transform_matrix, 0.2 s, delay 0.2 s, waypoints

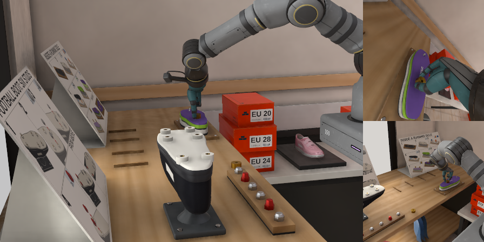R 502 -240 60, 0 -1 -100, -30 -95 0, 7, tips 13 26 104, 15 54 105, 5 38 53. Base. Camera 783 1210 396, -16 -96 -23, -98 17 -3
matrix: 0.954 -0.299 0.004 0.502 -0.299 -0.954 -0.006 -0.240 0.005 0.005 -1.000 0.060; gripper: 0.007; thumb: 0.013 0.026 0.104; index: 0.015 0.054 0.105; middle: 0.005 0.038 0.053
base: 0.000 0.000 0.000

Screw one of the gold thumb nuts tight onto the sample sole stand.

matrix: 0.863 -0.505 0.004 0.498 -0.505 -0.863 -0.001 -0.240 0.004 -0.001 -1.000 0.060; gripper: 0.000; thumb: 0.017 0.049 0.094; index: 0.017 0.031 0.095; middle: 0.005 0.037 0.053
